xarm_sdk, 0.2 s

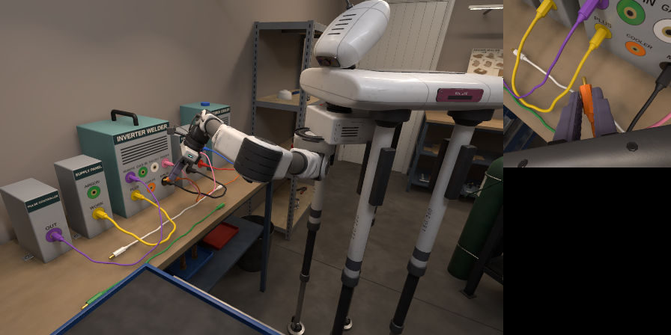R 702 -94 160, 56 6 -82, 10 -100 -1, 14. Base. Camera 610 783 558, -19 -90 -39, -98 19 3
arm.set_servo_cartesian([702.0, -93.9, 159.7, -179.6, -34.5, 5.4])
arm.set_gripper_position(111)
base.move(0.0, 0.0, 0.0)

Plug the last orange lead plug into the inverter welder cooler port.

arm.set_servo_cartesian([703.3, -98.0, 130.5, -179.6, -34.5, -4.1])
arm.set_gripper_position(0)
